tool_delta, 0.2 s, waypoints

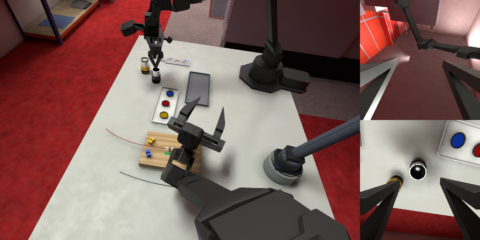R -60 447 668, -4 100 -1, 14 -1 -99, 58. L 113 378 374, 42 -37 83, -90 -5 44, 66. Camera 552, 7 76 64, 100 -9 0

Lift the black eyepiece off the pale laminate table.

R501500504500500500494 L500500500500500500500
